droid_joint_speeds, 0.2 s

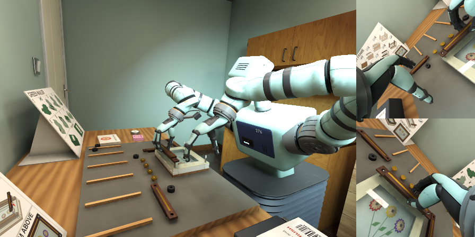R joints 128 59 -87 116 -132 88 -117, 558 -52 901, 0 5 -100, 100 5 0, 15, tips 13 25 104, 18 52 105, 3 52 105. L joints 148 74 -103 127 -120 84 -119, 516 130 944, 0 0 -100, -100 0 0, 81, tips 12 10 103, 18 -89 104, 4 -90 106. Torso joints 85. Base. Camera 783 514 1131, -43 -88 -19, -90 43 5

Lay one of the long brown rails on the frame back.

[-0.02, 0.00, -0.01, 0.02, -0.03, -0.01, 0.03, 1.00, 0.000, 0.000, 0.000, 0.000, 0.000, 0.000, 0.000, 0.000, 0.000, 0.00, 0.00, 0.00, 0.00, 0.00, 0.00, 0.00, 0.00, 0.000, 0.000, 0.000, 0.000, 0.000, 0.000, 0.000, 0.000, 0.000, 0.000, 0.000, 0.000, 0.00]
